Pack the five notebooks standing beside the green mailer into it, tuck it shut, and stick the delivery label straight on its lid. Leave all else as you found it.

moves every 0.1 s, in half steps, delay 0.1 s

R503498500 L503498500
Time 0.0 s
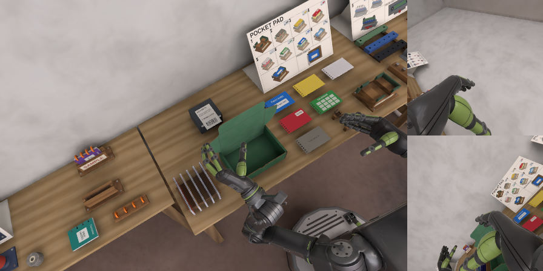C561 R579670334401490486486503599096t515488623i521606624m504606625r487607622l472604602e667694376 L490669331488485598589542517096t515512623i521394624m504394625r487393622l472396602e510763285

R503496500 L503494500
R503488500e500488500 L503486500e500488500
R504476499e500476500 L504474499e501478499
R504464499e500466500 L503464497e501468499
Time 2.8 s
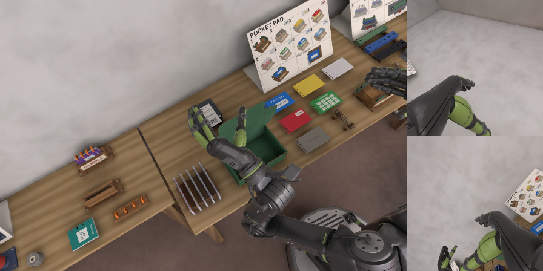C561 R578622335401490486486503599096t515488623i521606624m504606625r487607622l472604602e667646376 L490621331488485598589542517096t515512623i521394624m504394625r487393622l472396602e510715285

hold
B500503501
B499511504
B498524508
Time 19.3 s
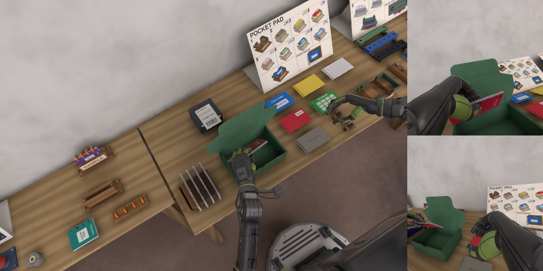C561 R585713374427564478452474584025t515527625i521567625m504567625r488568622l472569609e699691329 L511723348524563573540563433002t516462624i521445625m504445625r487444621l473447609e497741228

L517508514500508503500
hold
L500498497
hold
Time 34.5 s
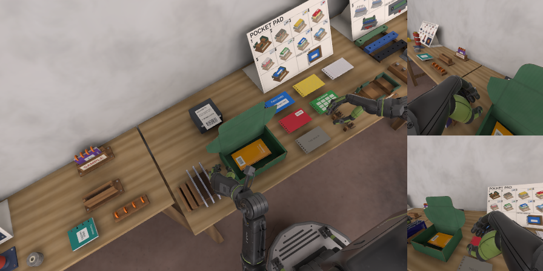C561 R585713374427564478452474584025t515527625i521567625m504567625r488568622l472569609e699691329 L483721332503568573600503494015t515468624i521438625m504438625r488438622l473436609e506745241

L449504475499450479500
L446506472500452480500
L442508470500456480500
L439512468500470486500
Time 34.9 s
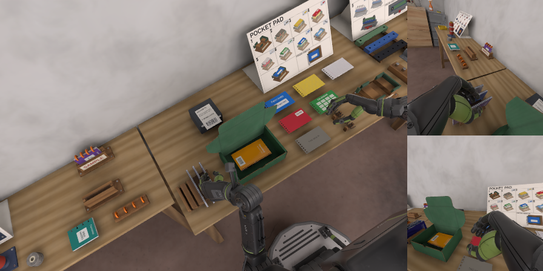C561 R585713374427564478452474584025t515527625i521567625m504567625r488568622l472569609e699691329 L471723327487569571594486531015t515468624i521438625m504438625r488438622l473436609e509744250

L439514468500484494500
L450514473500494497500e483498477
L467510482
L484504490
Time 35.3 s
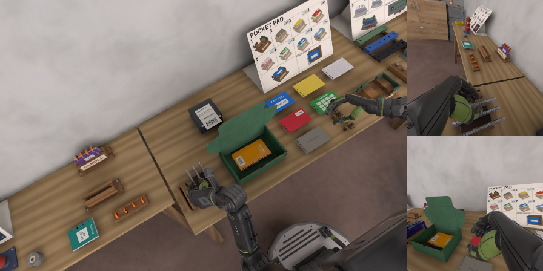C561 R585713374427564478452474584025t515527625i521567625m504567625r488568622l472569609e699691329 L458726321481570569587479545015t515468624i521438625m504438625r488438622l473436609e507743250

hold
hold
hold
L497508500496500499500
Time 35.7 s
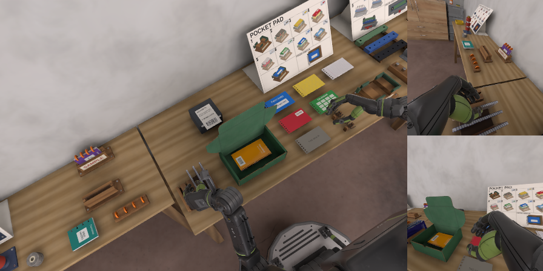C561 R585713374427564478452474584025t515527625i521567625m504567625r488568622l472569609e699691329 L456727320481570569587479545015t515468624i521438625m504438625r488438622l473436609e506743249

L496518504492500497500
L496530507487500493500
L496538510484498490500
L496540507487498493500
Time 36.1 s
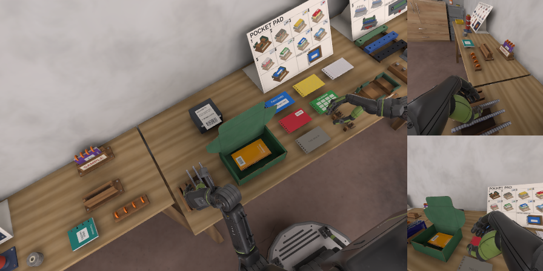C561 R585713374427564478452474584025t515527625i521567625m504567625r488568622l472569609e699691329 L455731321483575564586480546015t515468624i521438625m504438625r488438622l473436609e506743250

L496538504494500497500
L497532503499500499500
L499524499
L499512499
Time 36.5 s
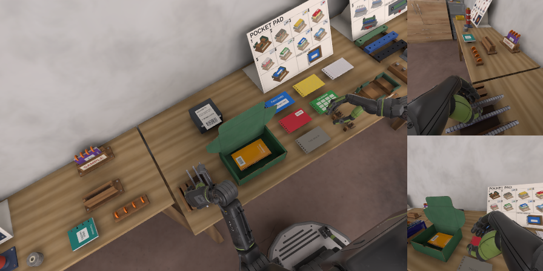C561 R585713374427564478452474584025t515527625i521567625m504567625r488568622l472569609e699691329 L455740323485579559585480548015t515468624i521438625m504438625r488438622l473436609e507744250

hold
hold
L500498497
Lt500495500i500505500m500505500r500506500l500505500
hold
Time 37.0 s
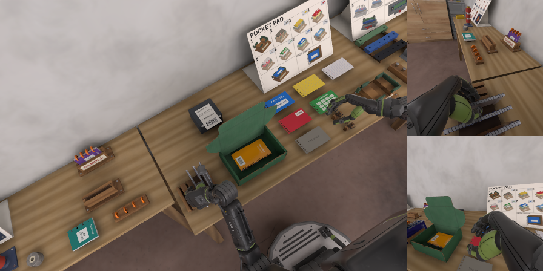C561 R585713374427564478452474584025t515527625i521567625m504567625r488568622l472569609e699691329 L455742323485579559585480548015t515468624i521438625m504438625r488438622l473436609e508744249

Lt500495500i500506500m500505500r500506500l500505500
Lt500495500i500506500m500505500l500505500
Lt500500499i500506500m500505500r500501499l500505500
Lt500498499i500503499m500501499r500502499l500507500
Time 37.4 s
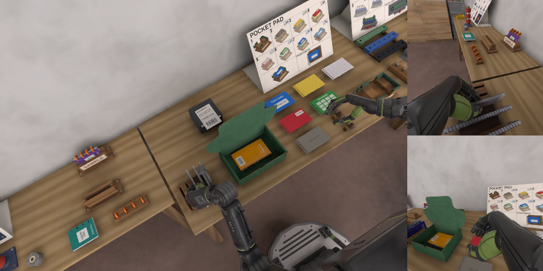C561 R585713374427564478452474584025t515527625i521567625m504567625r488568622l472569609e699691329 L455742323485579559585480548006t515465625i521444626m504444626r487443622l473442609e508744249

Lt501492497i500502498m500501498
Lt502485495i499503498m500501498l500501500
L501496499t502482494i499504498m500503499l501502499
L501486499499500507500r500502499
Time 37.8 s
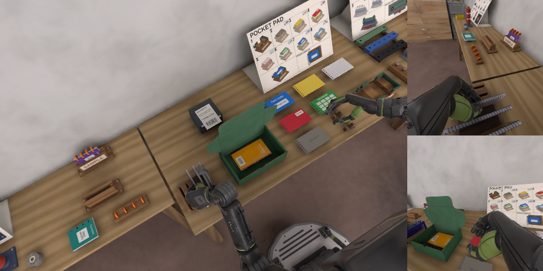C561 R584713374427564478452474584025t515527625i521567625m504567625r488568622l472569609e699691329 L454742323485579559585480548004t515465624i521447625m504445625r487444622l472446610e508744249

L503474497499500516500t502485495i500505498e490498493
L504458499500498525500r501503499e487498493
L504444496500500531500e486496492
L503436489499514530500i499507497
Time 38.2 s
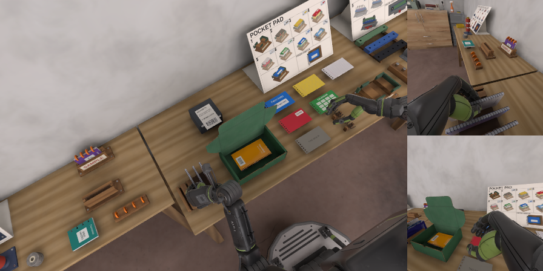C561 R584713374427564478452474584025t515527625i521567625m504567625r488568622l472569609e699691329 L455737323476578558587490548002t515463624i521446625m504445625r487444622l472446609e506744248

L500432480497530525500
L499430473497540523500
L498426470499544521500t500488496i500509497m500503498e453480439
L510434479497546523500e457478435
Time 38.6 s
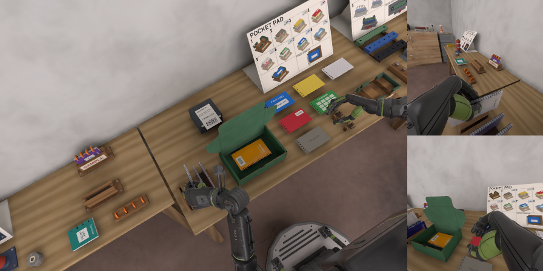C561 R585713374427564478452474584025t515527625i521567625m504567625r488568622l472569609e699691329 L455722320473573563595510530002t516462624i520445625m504445625r488446621l473447609e499742241

L524448490499548524500e470482436
L545472508503548525500e490492439
L564490524506546525500e505500443
L572498529507546524500e507498448
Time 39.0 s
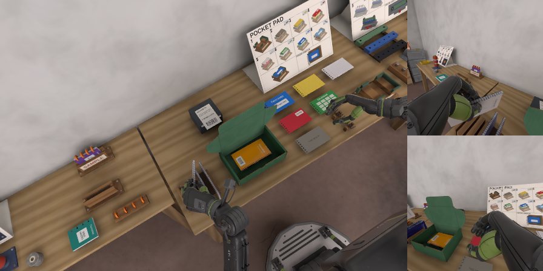C561 R584713374427564478452474584025t515527625i521567625m504567625r488568622l472569609e699691329 L461711318484569570596528495002t516462624i521445625m504445625r488446621l473448609e493738227

L572502529507546524500t499487496r499500500e503494452
L571504531507546524500e497490458
L571502531507546524500e489484466
L574504534507546524500e486484477
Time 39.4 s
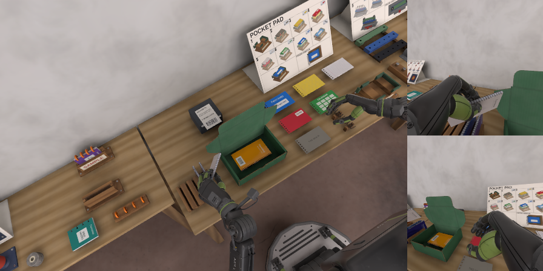C561 R585713374427564478452474584025t515527625i521567625m504567625r488568622l472569609e699691329 L478711326497564577582546465002t515462624i521445626m504445625r487446621l473447609e493737217

L576512539506544523500r501501500e486486492
L577522545506538520500e493496510
L577532551506532517500
L575538552504528516500
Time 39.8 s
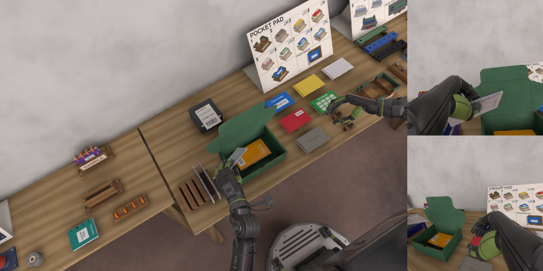C561 R585713374427564478452474584025t515527625i521567625m504567625r488568622l472569609e699691329 L495714334512561579557560445002t515462624i521445626m504445625r488446622l473447609e491734215

L574538551503526514500
L564532544503522511500
L554528537503518508500
L538520527501514507500
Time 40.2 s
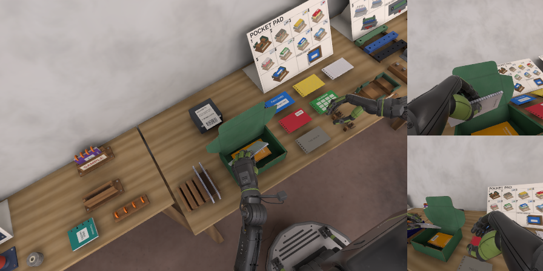C561 R585713374427564478452474584025t515527625i521567625m504567625r488568622l472569609e699691329 L512722345521560577539567437002t515462624i521445626m504445625r488446622l473447609e493738223

L526512517501510504500
L511504506
hold
hold
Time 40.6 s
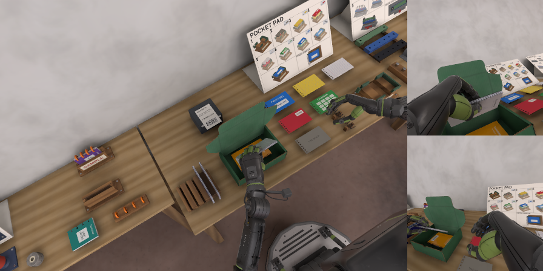C561 R585713374427564478452474584025t515527625i521567625m504567625r488568622l472569609e699691329 L518726350524560576531569435002t515462624i521445626m504445625r488446622l473447609e494739227

hold
L496510504
L492522511t498488495m500502499r500502499l501501500
L486536517
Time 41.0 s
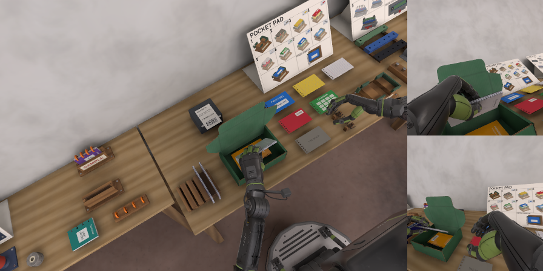C561 R585713374427564478452474584025t515527625i521567625m504567625r488568622l472569609e699691329 L518727351524560576532569435002t515462624i521445626m504445625r488446622l473448609e494739228

L485546521
L485548521
L486542520
L487530516
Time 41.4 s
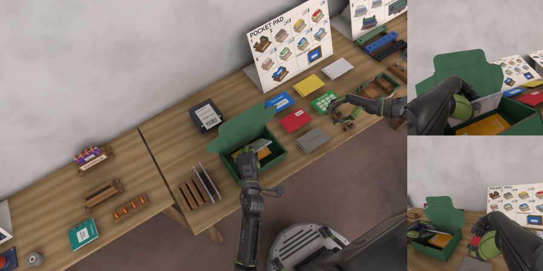C561 R585713374427564478452474584025t515527625i521567625m504567625r488568622l472569609e699691329 L515737356525560576531569435002t515462624i521445626m504445625r488446621l473448609e496740229

L490520513
L492514511
L492510509
L496504504
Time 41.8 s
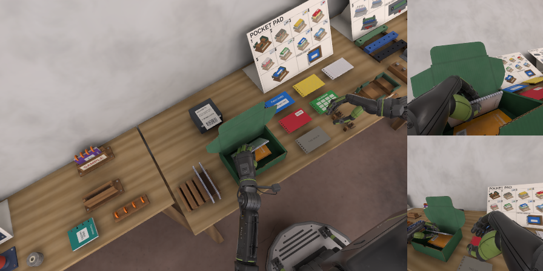C561 R585713374427564478452474584025t515527625i521567625m504567625r488568622l472569609e699691329 L513742359525560576532569435002t515462624i521445626m504445625r488446621l473448609e497741232

L499500499
hold
hold
Lt499494499i500505499m500501500r500501500
Lt501500500i500501500m500501500r500501500
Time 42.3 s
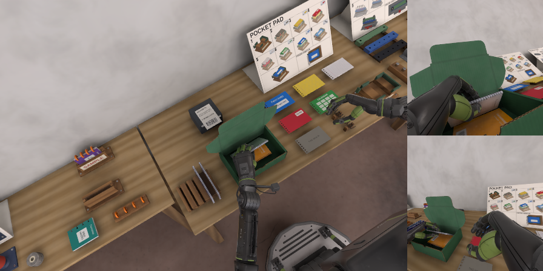C561 R585713374427564478452474584025t515527625i521567625m504567625r488568622l472569609e699691329 L512743360524560576532569435002t515462624i521445626m504445625r488446621l473448609e497741232

Lt500502500i500498500m500498500r500498500l500498500
Lt500504500i500495500m500495500r500495500l500495500
Lm500494500r500494500l500494500
Lt500503500i500496500m500496500
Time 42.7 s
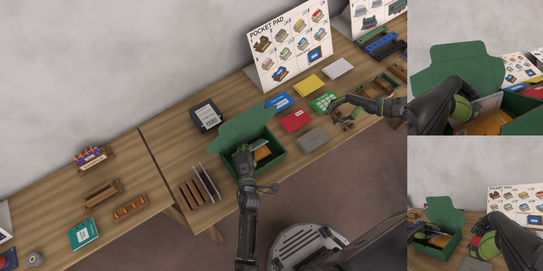C561 R585713374427564478452474584025t515527625i521567625m504567625r488568622l472569609e699691329 L512743360524560576532569435009t515466624i521442626m504442625r488444621l474445609e497741232

hold
hold
hold
hold
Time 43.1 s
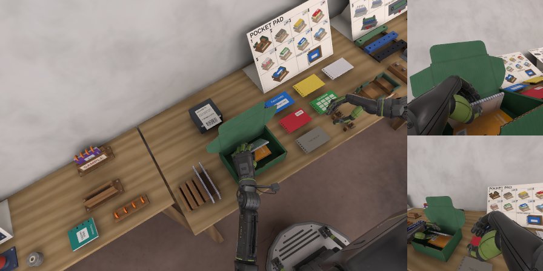C561 R585713374427564478452474584025t515527625i521567625m504567625r488568622l472569609e699691329 L512743360524560576532569435014t515468624i521439626m504440625r488441621l474442609e497741232

L501496496499500499500
L506494489491498494500
L508490483486498492500
L508484480483500492500e467480499
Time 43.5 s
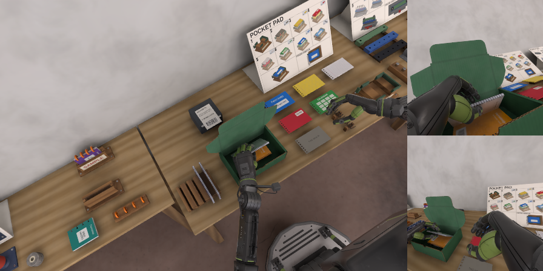C561 R585713374427564478452474584025t515527625i521567625m504567625r488568622l472569609e699691329 L513742358525563573534565432014t515468624i521439626m504440625r488441621l474442609e497741232

L508468480482500490500e459472504
L507448482479498487500e459468516
L494438475480488483500t500499500i500499500r500498500l500497500e472476511
L472440463484474479500m500499500r500497500l499494500
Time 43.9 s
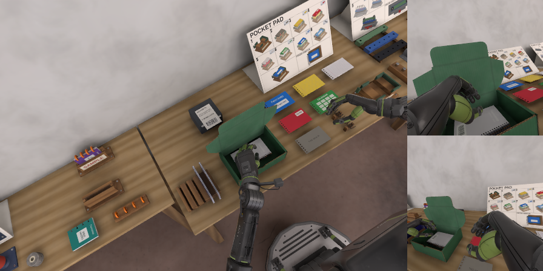C561 R585713374427564478452474584025t515527625i521567625m504567625r488568622l472569609e699691329 L515735354530571564540551424014t515468624i521439626m504440625r488441621l474442609e489735233

L455444455489462475500t499500500
L443452452493456473500t500501500
L442462454496454473500
L443472458496452473500
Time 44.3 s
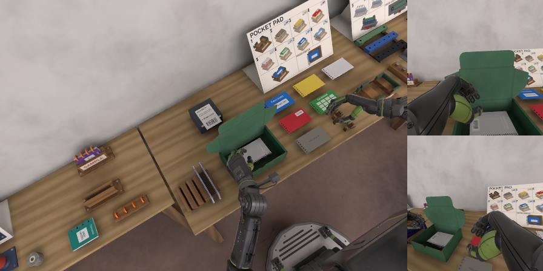C561 R585713374427564478452474584025t515527625i521567625m504567625r488568622l472569609e699691329 L504723344525571566569535437015t515468624i521438626m504439625r488438621l473436609e490736232

L449482466496450476500e524518518
L453494473497450477500e528520525
L458502478500450477500e535522530
L459506479501450476500
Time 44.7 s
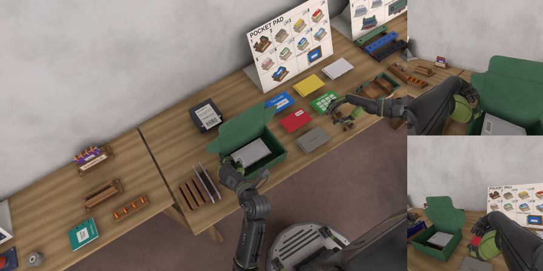C561 R585713374427564478452474584025t515527625i521567625m504567625r488568622l472569609e699691329 L493720338513569572592518466015t515468624i521438626m504439625r488438621l473436609e495740235

L460506480499450476500
L460506480499450476500
L459506482500450477500
L459508482500452477500e521500547
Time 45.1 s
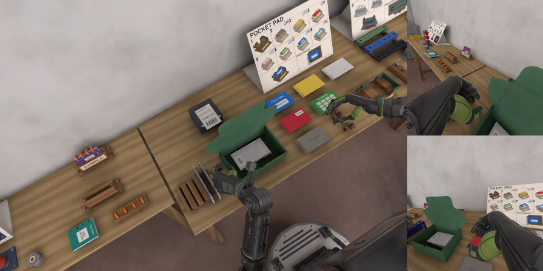C561 R585713374427564478452474584025t515527625i521567625m504567625r488568622l472569609e699691329 L484722334498568573600500504015t515468624i521438626m504439625r488438621l473436609e503743244

L458506480500452477500e514494545
L455506478500450477500e513492547
L449508475499460482500e504494530
L442514470500478489500e493498499
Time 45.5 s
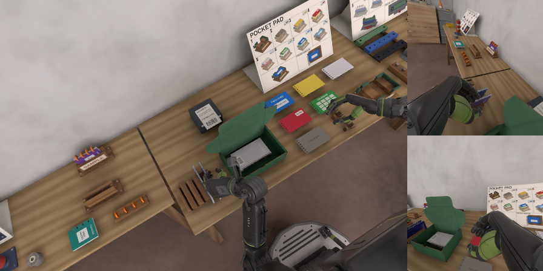C561 R585713374427564478452474584025t515527625i521567625m504567625r488568622l472569609e699691329 L473724330483570570590483539015t515468624i521438626m504439625r488438621l473436609e508743254

L445516470500490494500e487500479
L459512476
L475506486
hold
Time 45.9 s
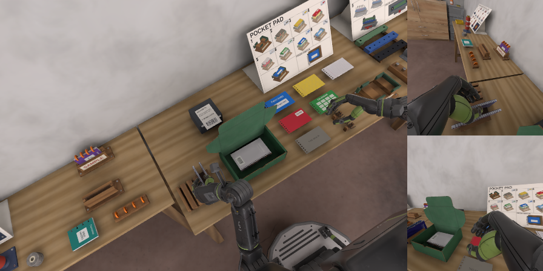C561 R584713374427564478452474584025t515527625i521567625m504567625r488568622l472569609e699691329 L463727325481571568587480546015t515468624i521438626m504439625r488438621l473436609e506742251

hold
hold
L500498497
L499504499499500499500
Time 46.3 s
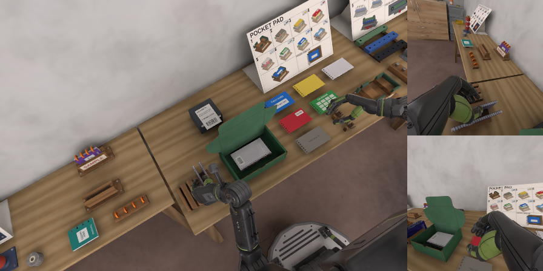C561 R585713374427564478452474584025t515527625i521567625m504567625r488568622l472569609e699691329 L462727325481571568587480545015t515468624i521438626m504439625r488438621l473436609e505743251

L497512500494500497500
L497522503491500494500
L496534504487500493500
L496538504487500493500
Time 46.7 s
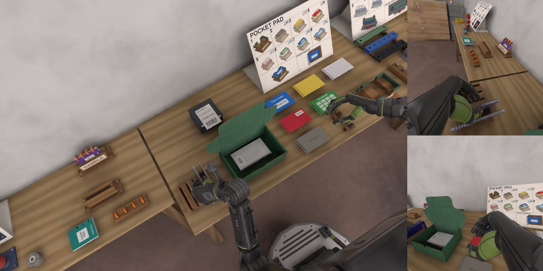C561 R585713374427564478452474584025t515527625i521567625m504567625r488568622l472569609e699691329 L462731325483575564586480546015t515468624i521438626m504439625r488438621l473436609e505742251

L494538503491500494500
L496534501496500496500
L497528500
L499518499
